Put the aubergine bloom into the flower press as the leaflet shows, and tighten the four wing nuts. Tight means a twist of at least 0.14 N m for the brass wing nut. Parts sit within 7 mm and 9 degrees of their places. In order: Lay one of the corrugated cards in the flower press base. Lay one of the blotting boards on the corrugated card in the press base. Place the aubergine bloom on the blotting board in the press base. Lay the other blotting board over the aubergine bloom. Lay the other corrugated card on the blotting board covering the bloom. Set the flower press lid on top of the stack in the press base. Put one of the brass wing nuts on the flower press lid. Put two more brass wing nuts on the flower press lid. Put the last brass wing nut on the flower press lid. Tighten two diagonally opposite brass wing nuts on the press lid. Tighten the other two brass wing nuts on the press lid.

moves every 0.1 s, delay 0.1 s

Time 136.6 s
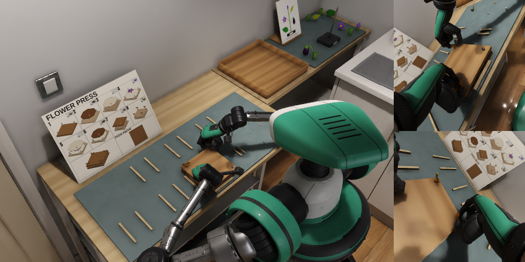C545 R513781501500600500404500527002t518533607i518557608m506545563r490543556l478542551e620746508 L509780456500600500520500402002t518466607i518443608m506455563r490458556l478458551e473742358

R500504500500501500500 L500504500500501500500
R500504500500505499500 L500504500500505500500
R500505500500509499500 L500504500500509500500e498493495
R500505500500513500500 L500504500500513499500
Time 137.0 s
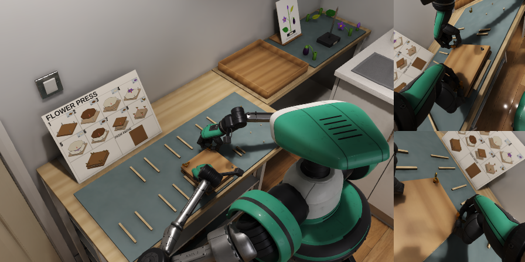C545 R513781501500600500406500533002t517533606i518557608m506545563r490543556l478542551e620746508 L509780456499600500514501401002t518467607i519443608m506455562r490457556l478458551e473741357

R501505500500516500500 L501504500499516499500
R501505501500518499500 L501504500499518500500
R501504501499518499500 L500504500499518500500
R501503501499515499500e492503499 L500503500499515500500
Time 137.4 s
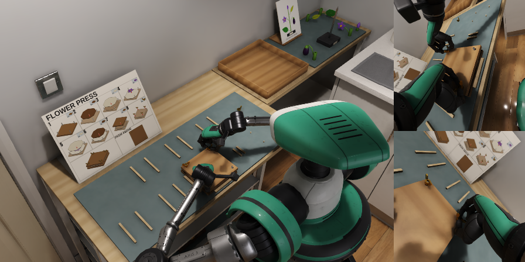C545 R513781501499600500415499553002t516534606i519557608m506545563r490543556l478542551e617748506 L509780456499600500491500400002t518467606i519443607m506455562r490457556l478458551e472738355

R501502501500512499500 L500501499499512499500
R501500501500507499500 L500499499500507499500
R501498501 L500498499500503500500
R501497501 L500497499
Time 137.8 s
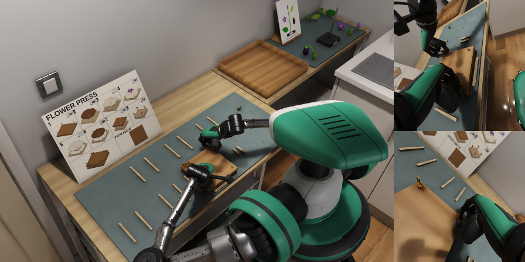C545 R513781501500600500422500562002t516534607i519557608m506545563r490543556l478542551e615749506 L509780456500600500480500402002t518466606i518443608m506455562r490457556l478458551e471737355

hold
hold
Rt502509495
hold
hold
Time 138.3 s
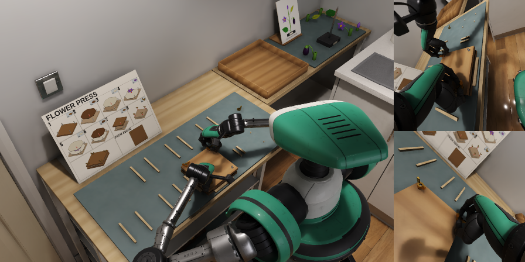C545 R513781501500600500422500562002t517533607i519557609m506545563r490543556l478542551e615749506 L509780456500600500480500402002t518466607i518443609m506455562r490457556l478458551e471737355

hold
R501500500 L501500500
R501501500 L501501500
R500502500t501507497i501492495 Lt500494497i502509495
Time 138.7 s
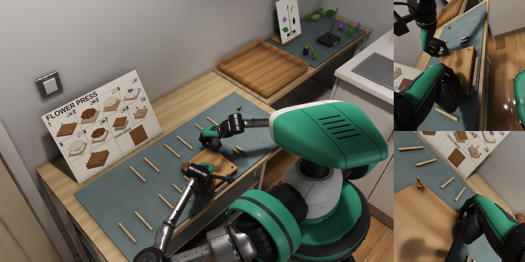C545 R514781502500600500422500562002t517533607i519557608m506545563r490543556l478542551e615749506 L509780456500600500480500402002t518466607i518443609m506455562r490457556l478458551e471737355

Rt500502499i500497499 L500502499t500498499i501503498
R500502500t500499500i500501500 Lt500501500i500499500
Rt500498500 Lt500501500
Rt500498500i500502500 L500501500t500502500i499498500
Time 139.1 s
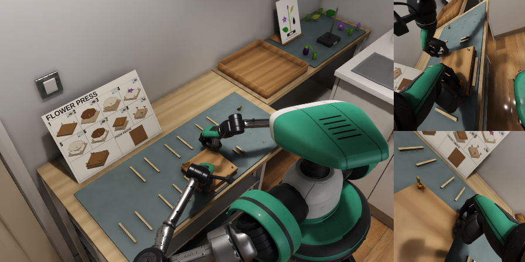C545 R514781502500600500422500562004t517533607i518557609m506545563r490543556l478542551e615749506 L509780456500600500480500402003t518467607i518442609m506455562r490457556l478458551e471737355

R500499500t500497500i500503500 L500500500t500503500i500498500
R500497500t500494501i499507499m500500502r500499501l500499501 L500497500t500506500i499493499m500501502r500501501l500501501
R501491500t500493501i499509499m500499505r500497503l500500503 L499491500t499506500i499492499m500501506r500501502l500500503
R502487502t500497500m500500506r500498506l500499504 L497487500t499503500m500502507r500502506l500501504
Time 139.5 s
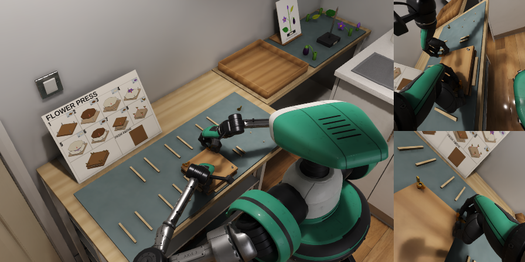C545 R514781502500600500422500562012t517527607i518563608m506545564r490542556l478541552e615749506 L509780456500600500480500402010t518472607i518436608m506456564r490458556l478459552e471737355

R505485509500499500500t500500499m500500506 L491483499502497501500m500501507r500501504l501503504
R509486518500497500500m500500505r500500503l501498504 L483482498503494502500m500500506l501502504
R516488530500494500500m500499504r500500502 L471483498506491503500r500502503l501501504
R522492540500493500500r500500502l501499503 L461486497508488503500r500502503
